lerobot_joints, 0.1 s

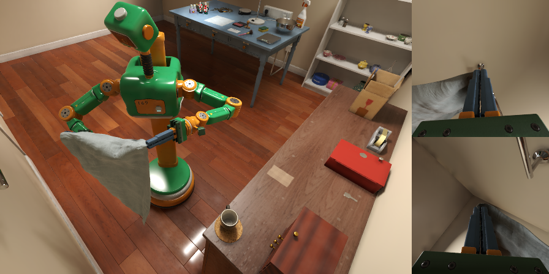R joints 39 60 -67 115 85 78 -139, 420 -211 1045, 56 2 83, 82 6 -56, 2. L joints 73 67 -65 122 14 -8 -33, 464 64 1054, 68 -71 16, -31 -8 95, 2. Torso joints 641. Camera 908 200 1554, -69 6 -72, 4 100 5
{"right_j1.pos": 38.7, "right_j2.pos": 60.0, "right_j3.pos": -67.3, "right_j4.pos": 115.0, "right_j5.pos": 84.6, "right_j6.pos": 78.4, "right_j7.pos": -139.2, "right_grip.pos": 2, "left_j1.pos": 73.3, "left_j2.pos": 66.7, "left_j3.pos": -65.1, "left_j4.pos": 122.5, "left_j5.pos": 14.2, "left_j6.pos": -8.1, "left_j7.pos": -32.8, "left_grip.pos": 2, "t1.pos": 641.4}

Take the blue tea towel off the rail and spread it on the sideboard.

{"right_j1.pos": 38.7, "right_j2.pos": 60.0, "right_j3.pos": -67.3, "right_j4.pos": 114.6, "right_j5.pos": 84.5, "right_j6.pos": 78.5, "right_j7.pos": -138.8, "right_grip.pos": 0, "left_j1.pos": 73.4, "left_j2.pos": 66.5, "left_j3.pos": -65.1, "left_j4.pos": 122.4, "left_j5.pos": 14.1, "left_j6.pos": -8.2, "left_j7.pos": -32.8, "left_grip.pos": 0, "t1.pos": 641.4}
